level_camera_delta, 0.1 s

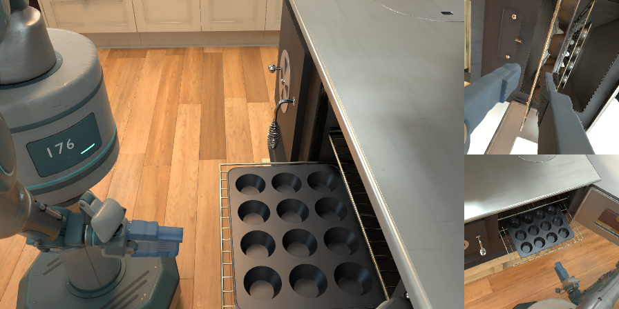R -112 654 492, 99 17 4, 17 -99 0, 32. Camera 760, 0 66 75, 100 0 0

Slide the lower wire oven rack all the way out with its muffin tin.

done
